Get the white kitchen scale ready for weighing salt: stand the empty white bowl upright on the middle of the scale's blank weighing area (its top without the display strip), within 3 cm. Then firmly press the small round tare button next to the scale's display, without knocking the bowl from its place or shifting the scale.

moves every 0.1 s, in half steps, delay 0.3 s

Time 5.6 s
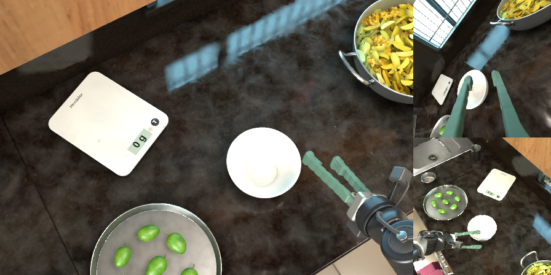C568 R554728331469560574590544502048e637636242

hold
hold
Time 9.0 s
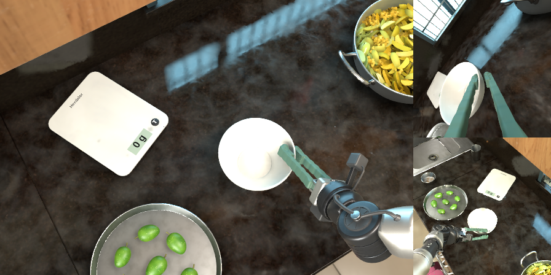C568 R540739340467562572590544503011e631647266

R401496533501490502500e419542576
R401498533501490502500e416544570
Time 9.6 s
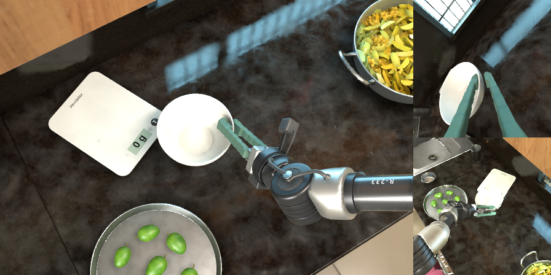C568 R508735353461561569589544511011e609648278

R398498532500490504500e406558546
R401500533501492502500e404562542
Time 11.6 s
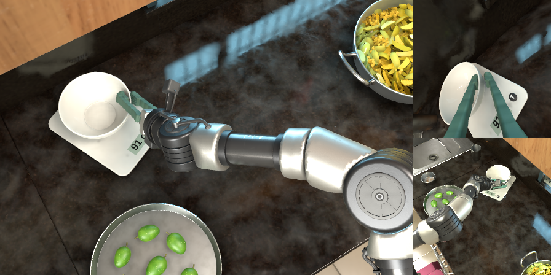C568 R458747372451561563586545523011e567672296

hold
hold
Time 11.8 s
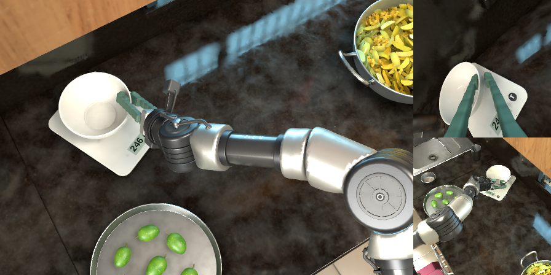C568 R458747372451561563586545523011e567672296

R502498496
hold
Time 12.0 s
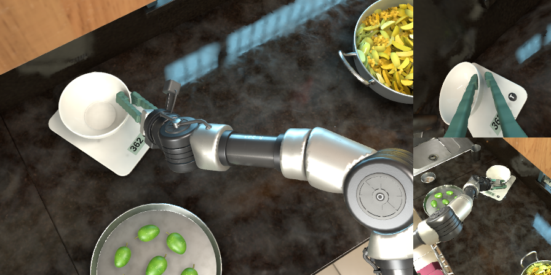C568 R458747372451561563586545523014e567672296

hold
hold
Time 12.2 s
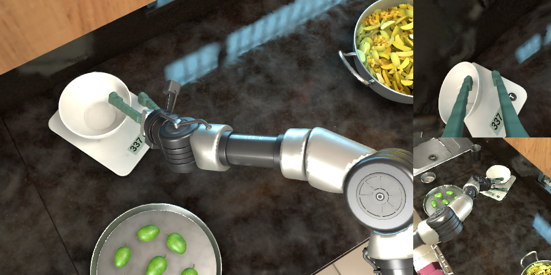C568 R458747372451561563586545523049e567672296

hold
R520470486503498498500
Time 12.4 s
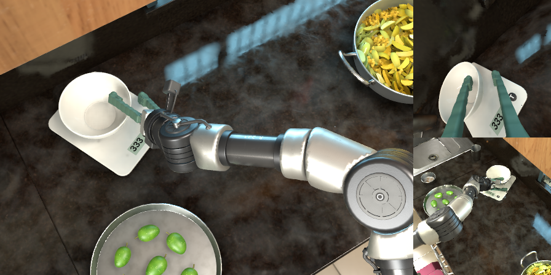C568 R458747372451561563586545523049e567672296

R537444476506496494495e514478492
R543436475508492493500
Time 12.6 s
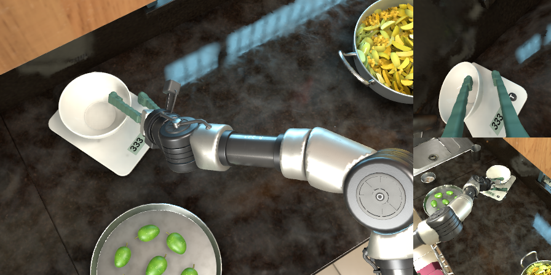C568 R458747372451561563586545523049e567672296

R538452478510490489484
R528470484514488485500
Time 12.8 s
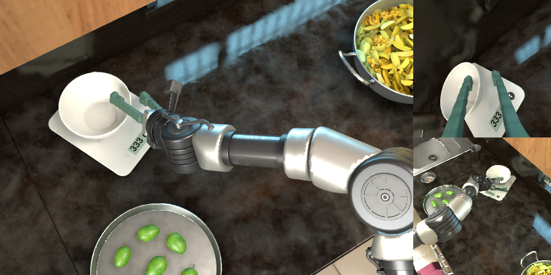C568 R460743370451560563587543525049e568670295

R520482486519484482488
R516492488521482481500
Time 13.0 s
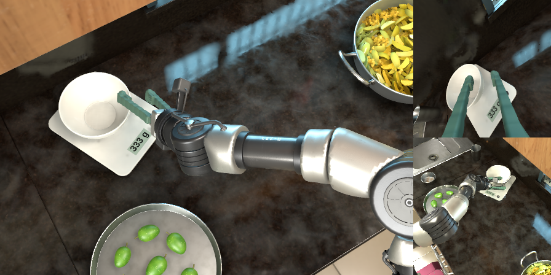C568 R463738368451560563587541528044e573663293

R514502489518482480489
R512512488518482480500
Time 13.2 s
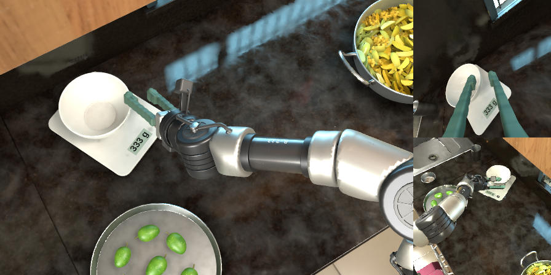C568 R466734367452559564587534534032e575659290

R512526488519482482500
R513550490515486486500e488552535
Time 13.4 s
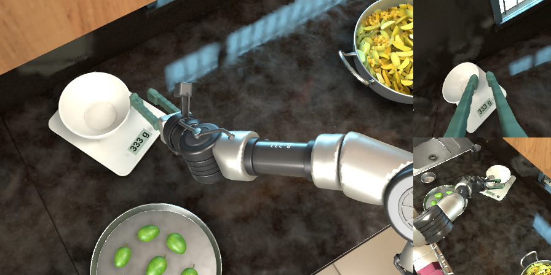C568 R468734365452558566587522544015e576657289

R513566490512490488492e488568542
R511566491508492490500
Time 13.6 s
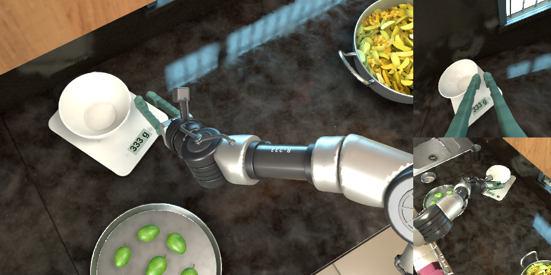C568 R469735364451557566585513551008e576656288

R508552493506494494500
R504526495
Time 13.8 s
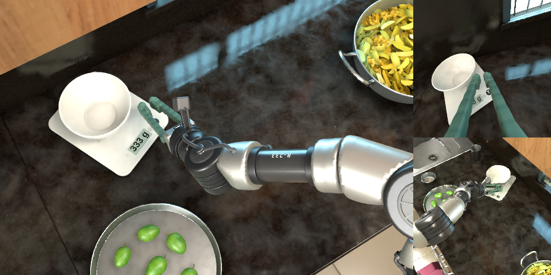C568 R470742364451556567583505556003e576659290

hold
R502498496
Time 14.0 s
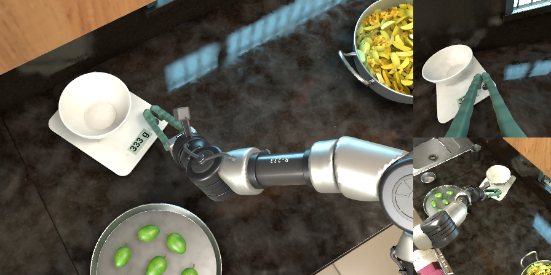C568 R471749363451556567581501559000e577664293

hold
R502500496
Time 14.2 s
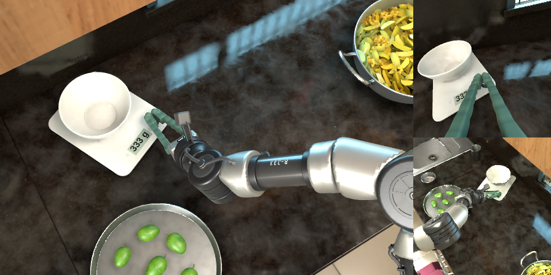C568 R471751363451555567581500559000e577666295

R503506498
R505514497
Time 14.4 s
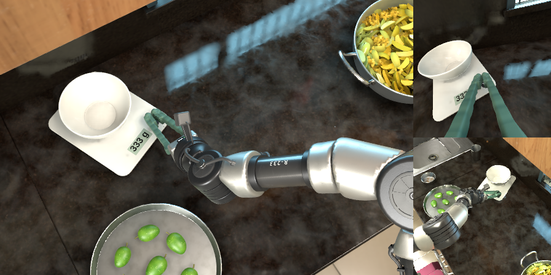C568 R471751363451555567581500559000e577666295

R505518497
R503518498
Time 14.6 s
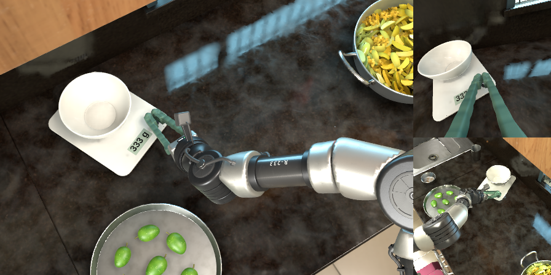C568 R471751363451555567581500559000e577666295

R502510496
hold
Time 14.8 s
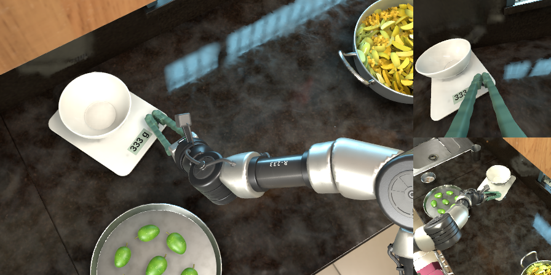C568 R471753363451555567581500559000e577668296

hold
R506476494
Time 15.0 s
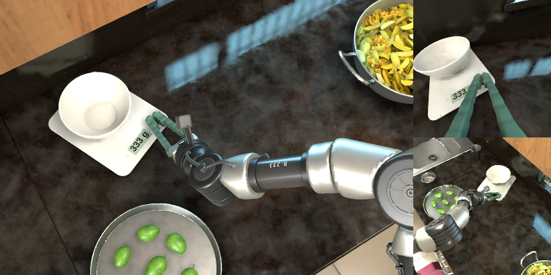C568 R471754363450555567581500559000e577669296

R508448490499500498514
R516432479e495464480
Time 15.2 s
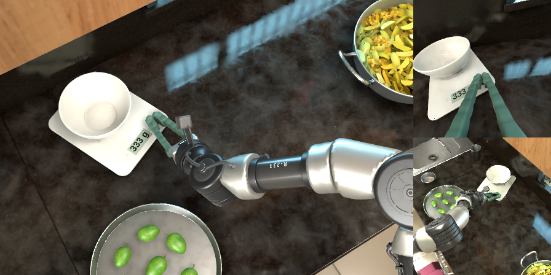C568 R471754363450555567581500559000e577669297

R525432467500500500540
R534434459500502500535
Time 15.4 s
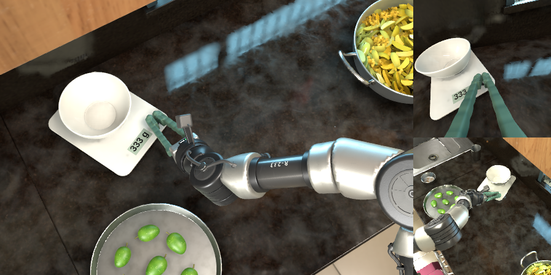C568 R472751363451555567581500559000e578668296

R537436453500502500539
R537438448
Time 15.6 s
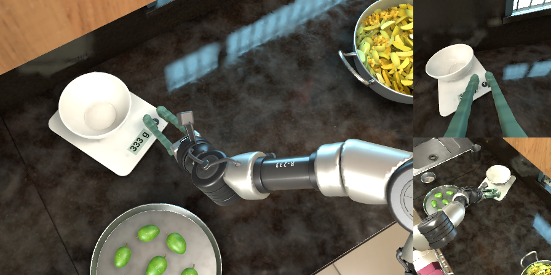C568 R473744360451555567581500559029e579661292

R538442450500500500531
R531452458
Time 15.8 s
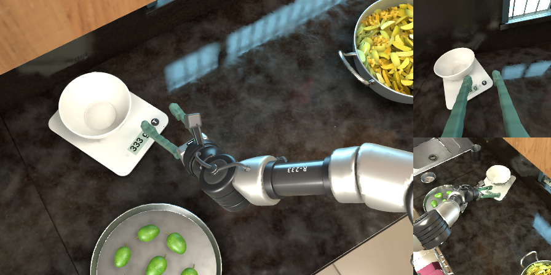C568 R476739357451555567581500559051e582655288

R525462467
R515478482
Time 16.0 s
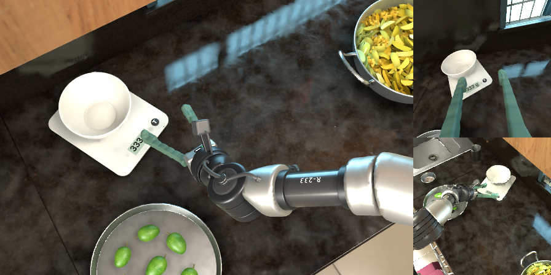C568 R481731350451555568581500559084e585647282

hold
hold
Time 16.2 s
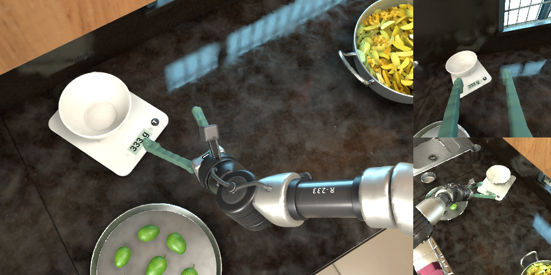C568 R484726346451555568581500559096e588641276

hold
hold
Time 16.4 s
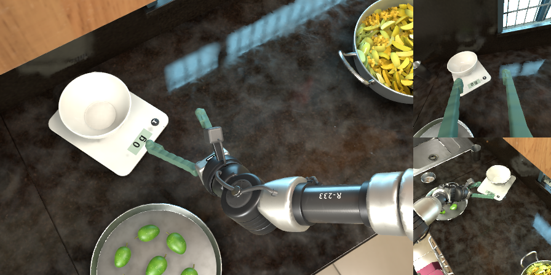C568 R485724344451555568581500559096e589639273

hold
hold
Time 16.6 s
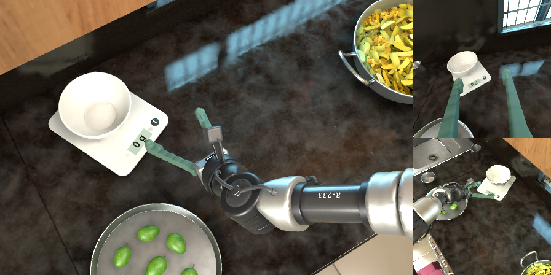C568 R485724345451555568581500559096e589638273

hold
hold
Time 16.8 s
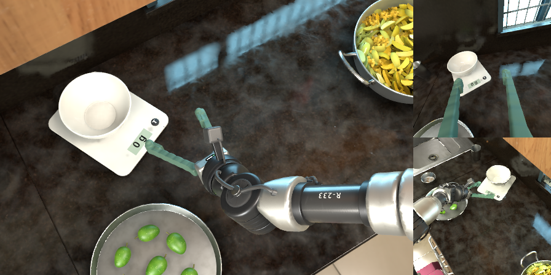C568 R485724344451555568581500559096e589638273

hold
hold
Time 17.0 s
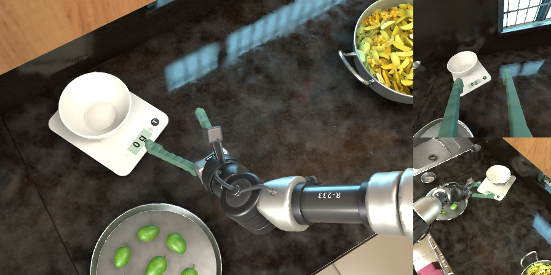C568 R485724345451555568581500559096e589638273

hold
hold
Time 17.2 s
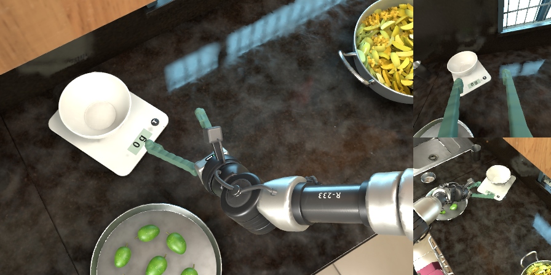C568 R485724345451555568581500559096e589638273

hold
hold
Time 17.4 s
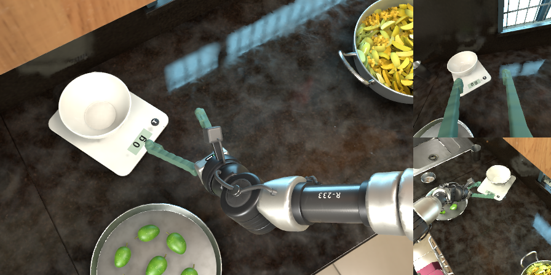C568 R485724345451555568581500559096e589638273

hold
hold
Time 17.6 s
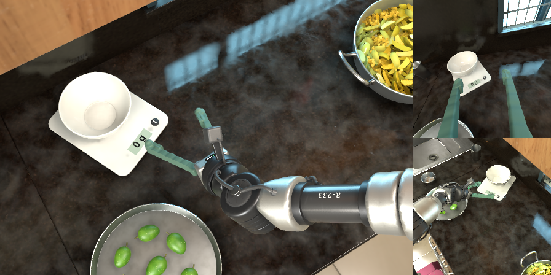C568 R485724345451555568581500559096e589638273

hold
hold
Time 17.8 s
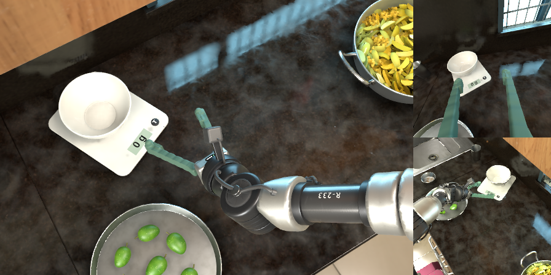C568 R485724345451555568581500559096e589638273

done
